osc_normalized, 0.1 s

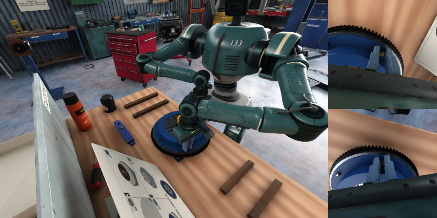R 261 10 89, -1 1 -100, -33 94 1, 11. L 456 101 88, 1 1 -100, 99 -16 1, 14. Base. Camera 777 347 593, -52 -61 -60, -74 68 -5

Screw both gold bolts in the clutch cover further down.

[-0.003, 0.008, 0.000, -0.001, 0.000, -0.307, 1.00, 0.009, -0.001, -0.001, 0.000, 0.000, -0.293, 1.00, 0.000, 0.000, 0.000]
